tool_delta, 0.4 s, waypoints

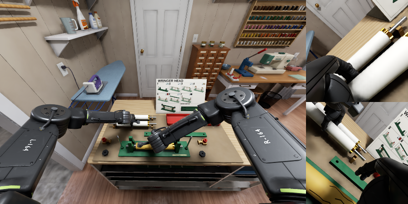R 8 561 308, 0 100 0, 1 0 100, 76, tips 12 -5 105, 20 84 106, 5 83 106, -8 33 55, -18 33 50. L -149 614 474, 0 100 -1, -1 -1 -100, 32, tips 12 -16 104, 19 -60 105, 5 -60 105, -9 -36 47, -18 -35 43. Base. Camera 669, 0 65 76, 100 0 0

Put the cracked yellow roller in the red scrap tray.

R499499525500500500492t500504500i500496500m500495500r500500500l500500500 L500499516500500500485t502476493i499512497m500512496r500501500l500500500 B500500500
